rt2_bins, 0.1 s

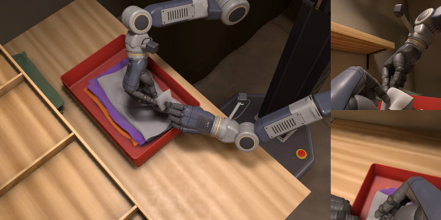R 452 -179 140, -22 54 -81, 96 -3 -27, 0, tips 14 39 125, 24 47 125, 6 49 127, -10 43 56, -22 42 51. L 417 -136 122, 14 -90 -40, -63 23 -74, 8, tips 15 -31 124, 15 -63 125, 6 -44 74, -10 -40 66, -21 -39 60. Base. Camera 759 272 1079, -29 -37 -88, -74 67 -4

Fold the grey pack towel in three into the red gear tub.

0 128 128 128 128 128 128 255 128 128 128 128 128 128 128 128 128 128 128 128 128 128 128 128 126 128 128 128 128 235 128 128 128 128 128 128 128 128 128 128 128 128 128 128 128 128 128 128
